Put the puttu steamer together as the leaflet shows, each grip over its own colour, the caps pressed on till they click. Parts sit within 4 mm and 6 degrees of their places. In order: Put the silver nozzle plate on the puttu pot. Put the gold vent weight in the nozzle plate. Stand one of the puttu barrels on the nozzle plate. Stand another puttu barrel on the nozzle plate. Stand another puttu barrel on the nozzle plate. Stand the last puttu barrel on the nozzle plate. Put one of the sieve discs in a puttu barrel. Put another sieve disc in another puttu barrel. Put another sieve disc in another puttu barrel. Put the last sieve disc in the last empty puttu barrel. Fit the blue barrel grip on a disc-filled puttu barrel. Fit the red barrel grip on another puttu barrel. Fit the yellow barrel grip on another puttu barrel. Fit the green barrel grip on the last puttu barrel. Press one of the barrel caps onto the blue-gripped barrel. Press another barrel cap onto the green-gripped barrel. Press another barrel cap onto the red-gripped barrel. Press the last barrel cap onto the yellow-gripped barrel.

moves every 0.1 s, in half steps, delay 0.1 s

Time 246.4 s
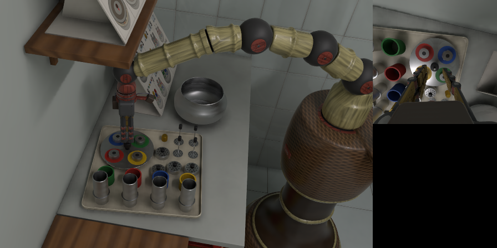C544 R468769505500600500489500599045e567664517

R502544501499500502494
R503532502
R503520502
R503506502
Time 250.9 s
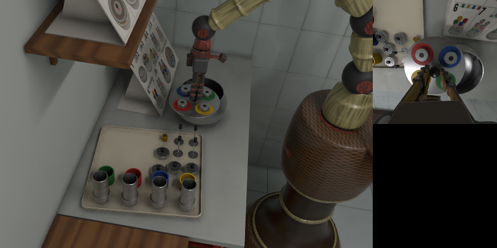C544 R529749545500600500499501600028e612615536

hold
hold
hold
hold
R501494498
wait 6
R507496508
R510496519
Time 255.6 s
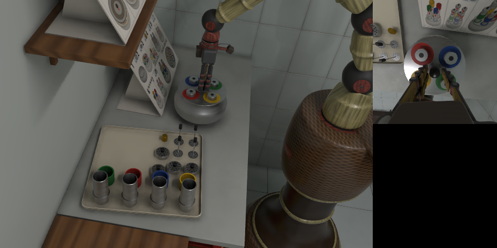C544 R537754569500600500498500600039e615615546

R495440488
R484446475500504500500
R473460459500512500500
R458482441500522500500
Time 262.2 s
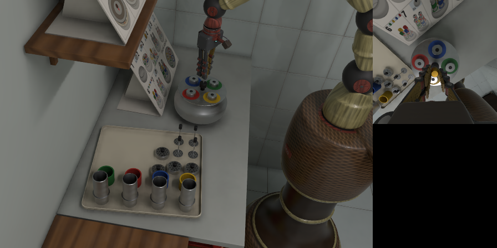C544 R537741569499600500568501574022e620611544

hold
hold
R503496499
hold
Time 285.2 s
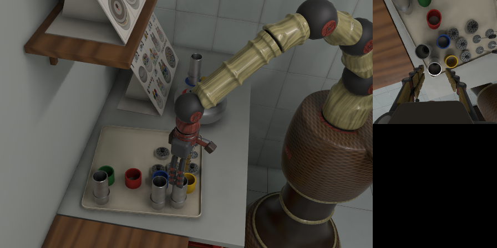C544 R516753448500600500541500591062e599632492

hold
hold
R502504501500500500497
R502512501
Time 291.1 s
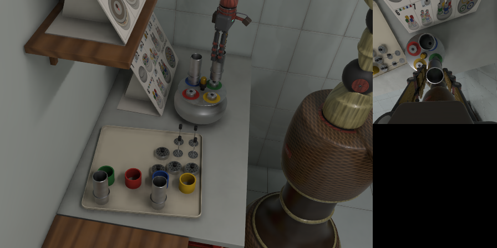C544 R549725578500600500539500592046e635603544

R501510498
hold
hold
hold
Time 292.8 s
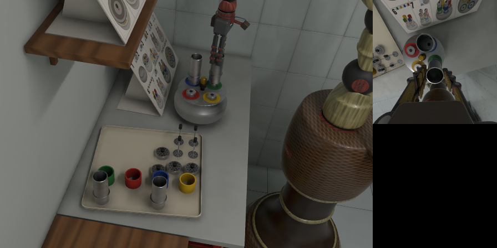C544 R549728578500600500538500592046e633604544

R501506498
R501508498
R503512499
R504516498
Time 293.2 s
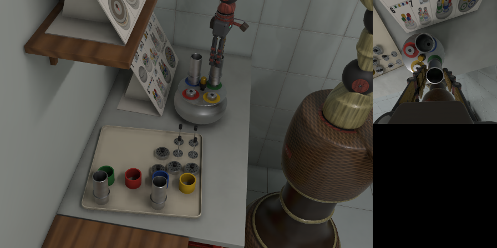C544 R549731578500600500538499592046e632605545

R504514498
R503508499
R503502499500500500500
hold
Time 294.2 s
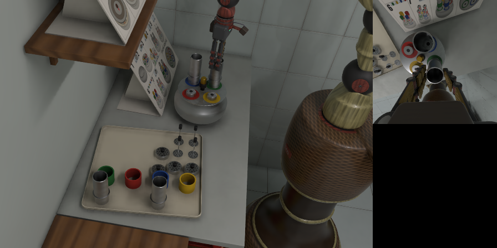C544 R549734578500600500538499592049e630606545

R501498498
hold
hold
R503496499
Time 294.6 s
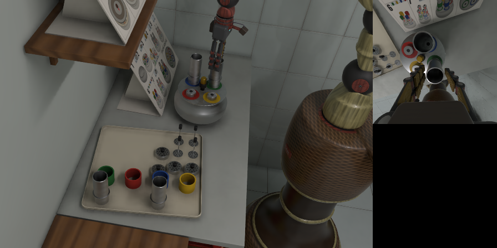C544 R549734578501600500538499592057e630606545

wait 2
R503482499
R503466499498500499500
R502448497
R500444491
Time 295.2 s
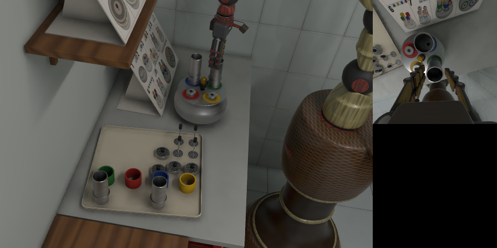C544 R549732578501600500538500592057e632605545

R494452478
R487468463
R476486440
R469500420
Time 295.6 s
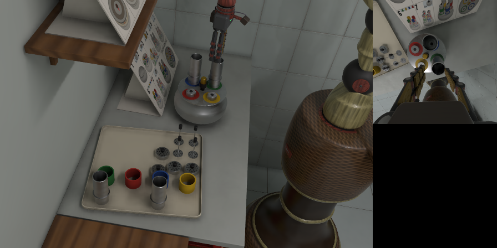C544 R547722574501600500539500592057e634603542

R466510407500498500500
R462514400
R460516397500498500500
R460518397500496500505
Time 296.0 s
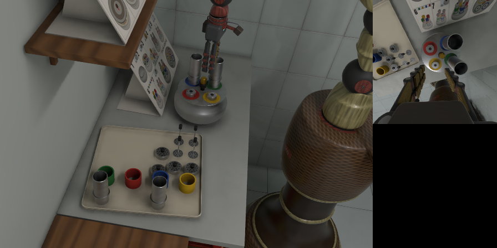C544 R541723558501600500538499593057e630604537

R461518395
R460518397497498501500
R460520397496498502500
R462522398498496503500
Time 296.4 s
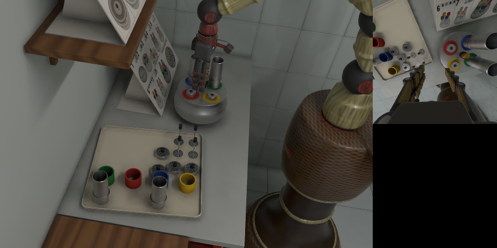C544 R530728533502600501536498593061e622608530

R464522397
R462520398499498502500
R462522398497498501500
R462524398497496501500
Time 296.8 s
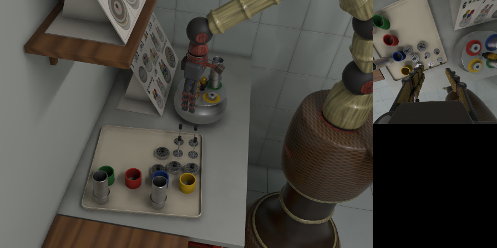C544 R522733511501600501534499594062e613613522

R463526399
R466526398499498502500
R468526399499498502500
R466526398496496502500
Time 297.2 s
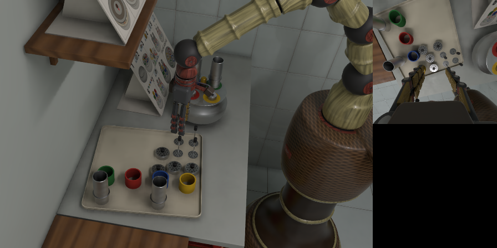C544 R514739489502600501532498595062e604620512

R465528400
R466528402499498502500
R468528403499498502500
R469526409
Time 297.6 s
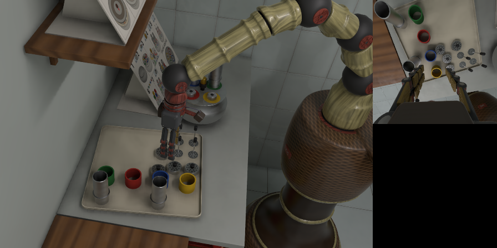C544 R508745469501600501531499595062e595630500

R475520423
R481516441
R488510461
R494508478
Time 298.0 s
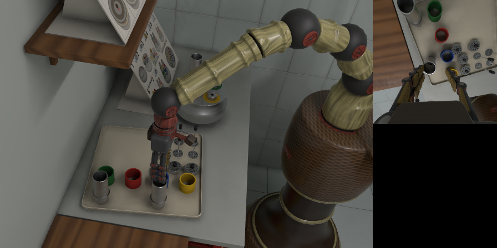C544 R501751450501600501530499595062e589641491

R498504492
R500500500
hold
hold
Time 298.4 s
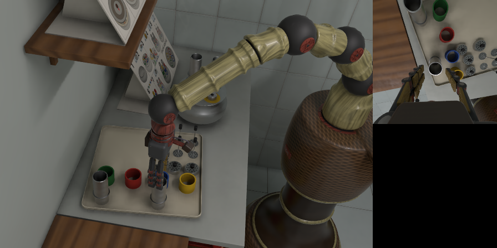C544 R500753446501600500530499595062e588644489

hold
R502496501500498500500
R502498501500498500497
R502504504
R501510505
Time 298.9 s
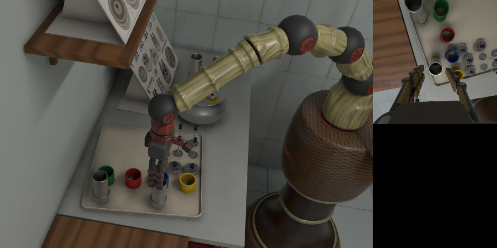C544 R500753445501600500529500596062e588644489

R501522505
R501530505
R502534504
R501530503500500500494
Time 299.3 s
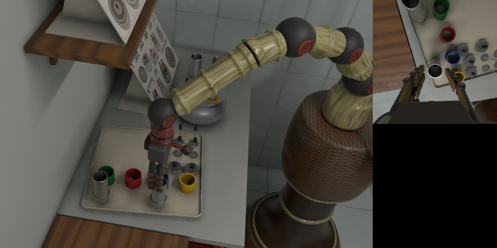C544 R499757446501600500529500596059e587646489

R503522502
R503514502
hold
hold
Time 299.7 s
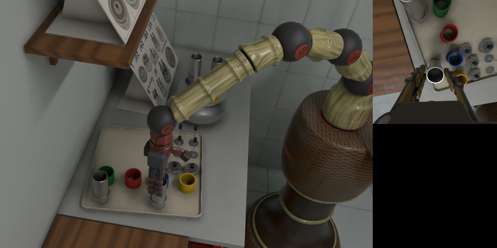C544 R500764446501600500529499596053e585649488

R501496503499500502460
R501498503499500502460
R502496504500500500460
R503496502500500500490
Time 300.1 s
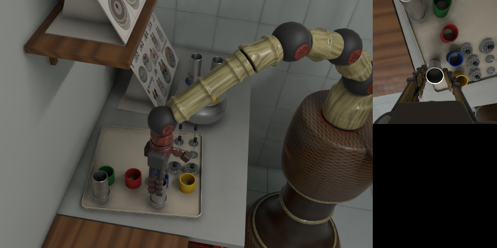C544 R499764446500600500529500596047e585649488

R502496501500500500490
R502496501500500500490
hold
hold
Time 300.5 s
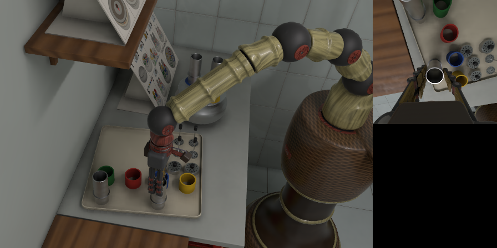C544 R499764446501600501529499596046e585649488

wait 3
R502496504
R503496506
hold
hold
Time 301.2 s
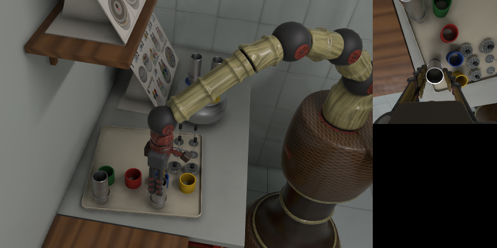C544 R499764446501600500529500596046e585649488

hold
hold
R502482504
R502464504501500503500
R500444504
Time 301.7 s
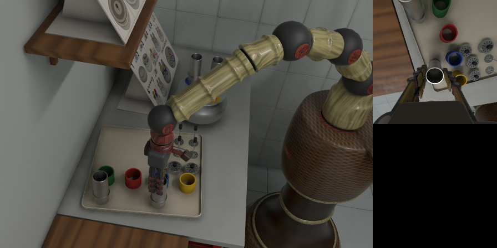C544 R500763446501600501529499596046e586648488

R504434509
R507438525
R512446544
R518458570498498499500
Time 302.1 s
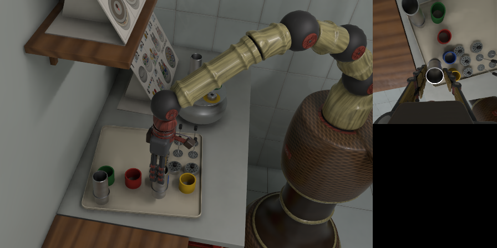C544 R500752448499600501529500596046e589641491

R522462591
R527464605500498500500
R528466608
R528466608501498498500
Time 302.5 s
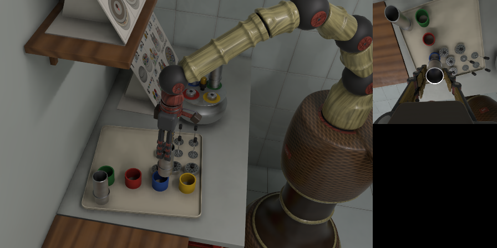C544 R504744466499600500528501596046e595630501

R528470608501496498500
R527468610
R527468610503498499500
R527468610503496499500
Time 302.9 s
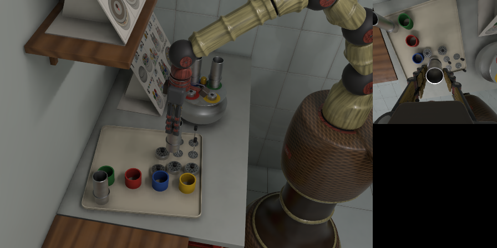C544 R510737492499600499526501597046e603621512

R527468610501496498500
R527468610
R527468610501498498500
R527470610
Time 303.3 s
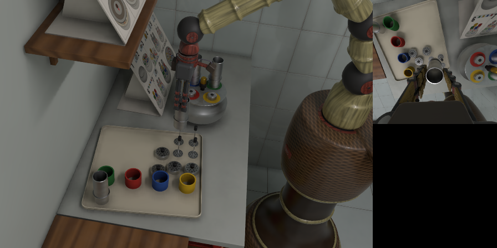C544 R516731515499600499524501597046e610615523

R524470611502496501500
R526474612
R526478612501498498500
R524486603501498498500
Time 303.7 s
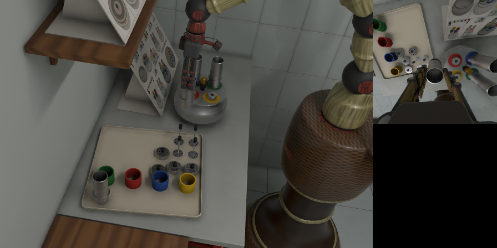C544 R521726538499600500521501598046e616611532

R518492593
R515496578
R514500561
R510506535
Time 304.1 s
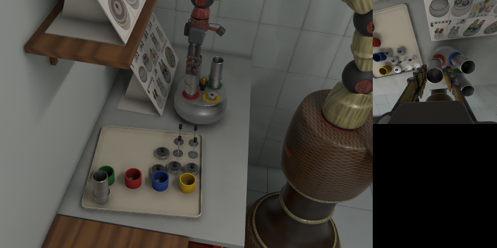C544 R524725557499600499521501598046e618610539

R504510516
R502508504
hold
hold
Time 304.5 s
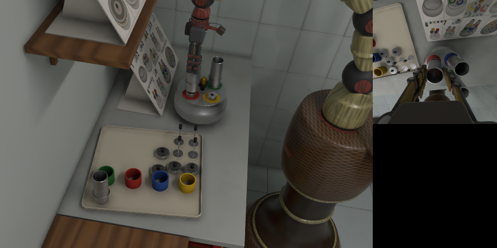C544 R525728561500600500520500598046e618611541

hold
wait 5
R504496498
hold
hold
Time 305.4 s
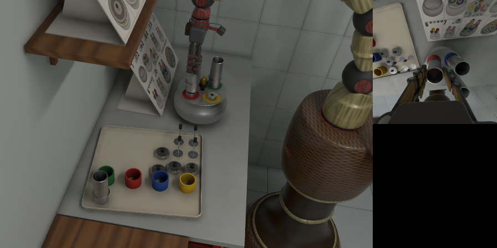C544 R525728561500600500521500598046e618610541

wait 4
R500500496
R499506495
R500510496
R502510497
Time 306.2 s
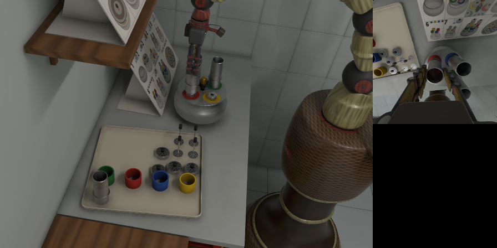C544 R525729560500600500521500598046e617611541

R503512499
R503514499
R503514499
R503510499
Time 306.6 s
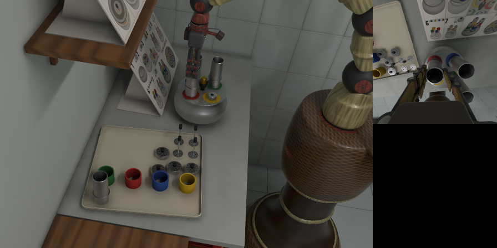C544 R525733560500600500521500598046e616612541

hold
R503498499
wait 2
R503496499501498498511
Re488498500
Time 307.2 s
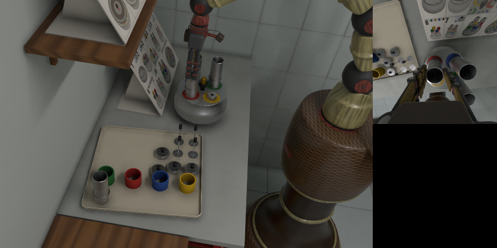C544 R525734560500600500521500598046e615612541

R503498499500500500500
hold
hold
R501496498
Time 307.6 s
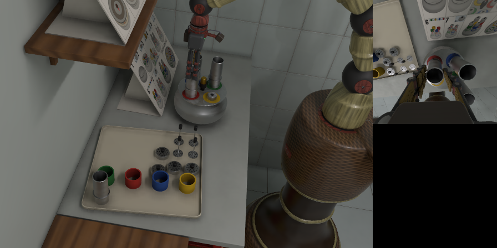C544 R525734560500600500520500598049e615612541

hold
hold
hold
hold
R503482499
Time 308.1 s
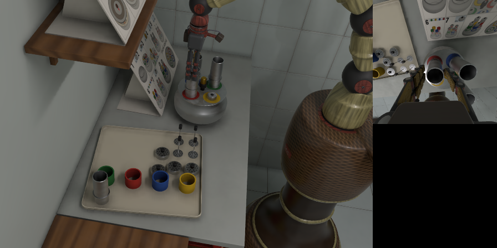C544 R525734560500600500520500598057e615612541

R503468499501500498500
R502454497
R499450493
R493454480
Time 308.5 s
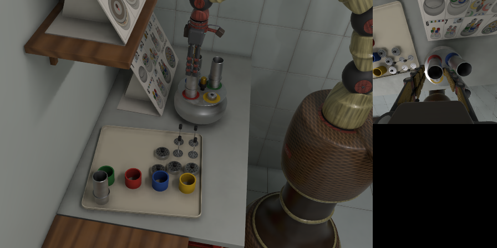C544 R525728559501600501520499598057e616611540

R483468465
R471482446499498502500
R463494431500494504500
R457504418502490508500
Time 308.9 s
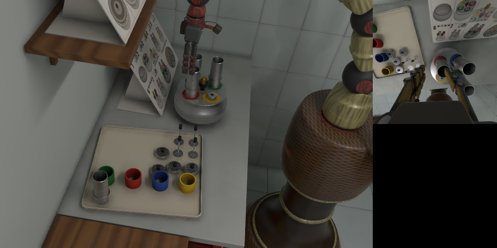C544 R521722553500600501520499598057e616610538

R453510409502488513500
R452512406501486514500
R450512407501484514505
R449514408499484513500
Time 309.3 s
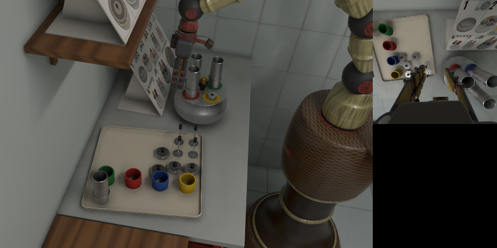C544 R509725532492600502510499599057e612612531

R448516410498484515500
R445516411498484515500
R445518411498484515500
R442520412497484517500
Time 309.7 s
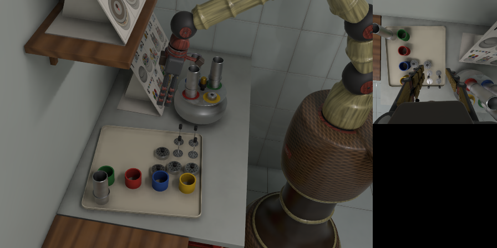C544 R497729512483599501498499600062e607616523

R443522414497484517500
R442522416497484514500
R441522418497484514500
R439524417496484516500
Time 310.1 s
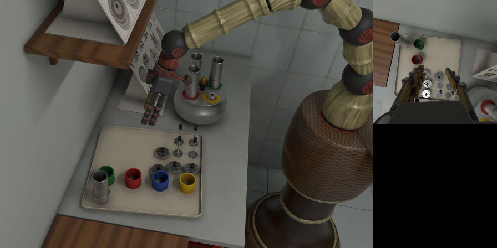C544 R485734493473596497487499599062e600623516

R441524418496484516500
R441524418496486516500
R438526419496484516500
R438526419496484516500
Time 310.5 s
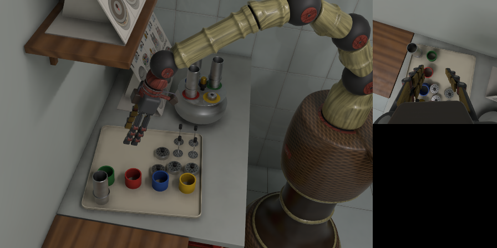C544 R472740475464593492476499597062e592632508

R440526420494484515500
R441524425495488513500
R447522431496490511500
R457518443496494507500
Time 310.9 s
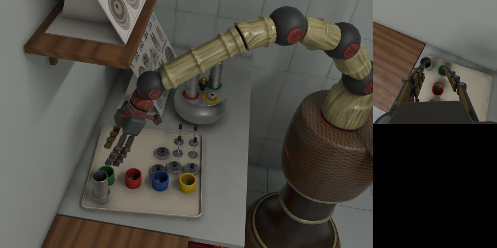C544 R459747458458590486467499594062e583644500

R466514455
R477510471
R488506484498500503500
R495502497
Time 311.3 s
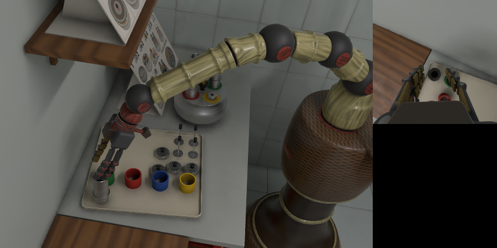C544 R452750448457589484465500594062e578655495

hold
hold
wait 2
R503496502
hold
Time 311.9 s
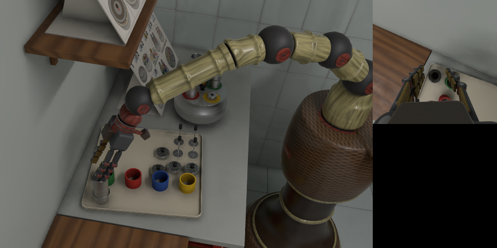C544 R452751448456588484465500594062e577656495

R504494505
hold
hold
hold
R507506504500500500497
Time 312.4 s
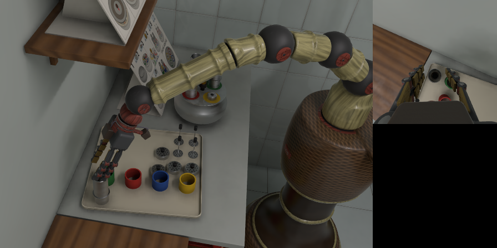C544 R452751448456588484465500594062e578656495

R510516506499500502500
R510530506
R507538504
R505546503
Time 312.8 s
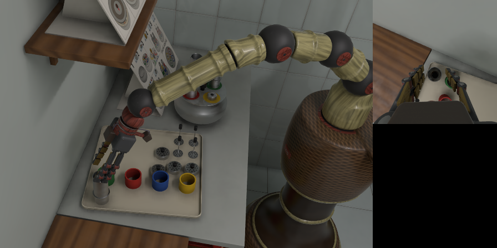C544 R453754449455588483465500594062e578656495

R503544502500500500493
R503532502
R503518502
R503508502
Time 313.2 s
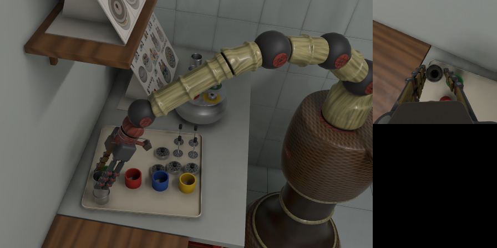C544 R453764449455588484465500594053e576661494

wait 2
R502494504500500500460
R502496504500500500460
R501496503499500502460
hold
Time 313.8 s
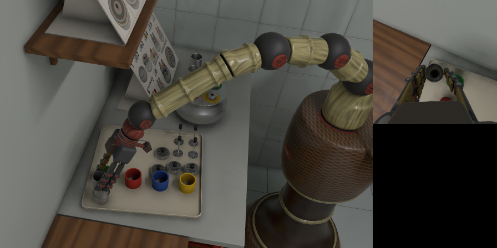C544 R453766449455588484465500594053e576661494

R503494502500500500460
R503494502500500500490
R503494502500500500490
R502496504500500500490
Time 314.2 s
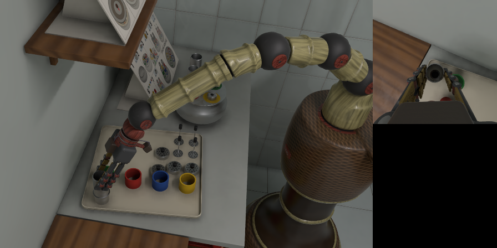C544 R453766449455588483465500594046e576661494

hold
hold
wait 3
R503480502
R507466504
